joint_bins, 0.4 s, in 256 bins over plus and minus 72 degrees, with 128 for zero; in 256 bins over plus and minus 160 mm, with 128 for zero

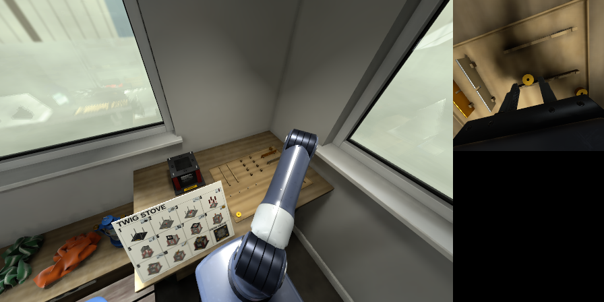R joints 54 73 47 0 60 -145, 421 -502 54, 0 0 -100, -100 -1 0, 41. Torso joints 583. Base. Camera 16 116 813, 66 -31 -69, -43 -90 0

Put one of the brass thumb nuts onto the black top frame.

128 131 127 128 126 128 95 128 128 128 128
